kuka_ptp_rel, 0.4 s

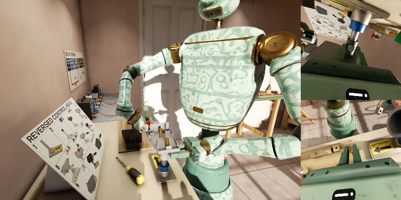R joints 70 39 -105 87 143 -79 83, 322 -139 64, -56 43 -71, 52 85 11, 12. L joints 26 34 -90 101 -62 -69 139, 384 50 91, 90 -43 0, 43 90 -7, 30. Torso joints 407. Base. Camera 764 395 455, -60 -75 -28, -78 62 -1

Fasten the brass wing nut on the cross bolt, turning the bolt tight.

R: PTP_REL {A1 -6.29, A2 -2.01, A3 12.16, A4 -4.52, A5 -0.59, A6 -6.57, A7 -36.72}
R: GRIP(0.2)
L: PTP_REL {A1 -0.62, A2 0.08, A3 0.90, A4 0.00, A5 -0.92, A6 0.96, A7 5.28}
L: GRIP(0.2)
